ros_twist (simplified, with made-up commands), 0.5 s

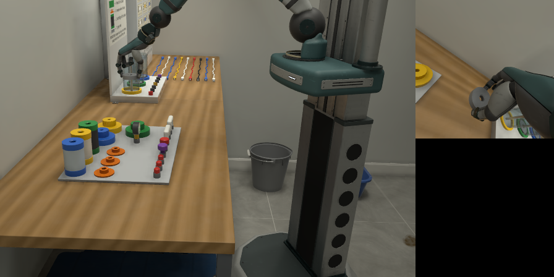R 595 -297 162, 0 1 -100, 86 -51 0, 31, tips 15 15 124, 16 77 125, 6 45 63. Base. Camera 810 1224 518, -30 -88 -37, -95 31 3

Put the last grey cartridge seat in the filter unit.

twist: {linear: {x: -0.044, y: -0.281, z: 0.039}, angular: {x: 0.00, y: 0.01, z: -0.39}}
gripper: {position: 0.015}
thumb: {thumb_x: 0.000, thumb_y: 0.000, thumb_z: 0.000}
index: {index_x: 0.000, index_y: 0.000, index_z: 0.000}
middle: {middle_x: 0.000, middle_y: 0.000, middle_z: 0.000}
cmd_vel: {linear: {x: 0.000, y: 0.000}, angular: {z: 0.000}}
